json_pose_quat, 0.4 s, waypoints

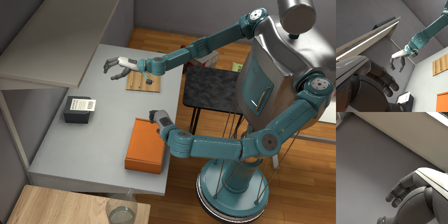R 738 -224 1076, 76 -8 -64, 60 -28 75, 30, tips 15 25 124, 21 69 125, 4 70 125. L 614 157 1133, 11 -49 -87, -19 84 -50, 24, tips 15 -27 125, 22 -67 125, 4 -66 125. Base. Camera 862 917 2054, -24 -65 -73, -96 25 10
{"right": {"position": [0.738, -0.224, 1.076], "rotation": [0.280, 0.735, 0.531, 0.317], "gripper": 0.030, "thumb": [0.015, 0.025, 0.124], "index": [0.021, 0.069, 0.125], "middle": [0.004, 0.070, 0.125]}, "left": {"position": [0.614, 0.157, 1.133], "rotation": [0.030, -0.109, 0.960, -0.256], "gripper": 0.024, "thumb": [0.015, -0.027, 0.125], "index": [0.022, -0.067, 0.125], "middle": [0.004, -0.066, 0.125]}, "base": [0.000, 0.000, 0.000]}

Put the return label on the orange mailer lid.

{"right": {"position": [0.739, -0.224, 0.969], "rotation": [0.279, 0.735, 0.531, 0.316], "thumb": [0.015, 0.024, 0.124], "index": [0.021, 0.070, 0.125], "middle": [0.004, 0.069, 0.125]}, "left": {"position": [0.615, 0.157, 1.028], "rotation": [0.026, -0.111, 0.960, -0.255]}}
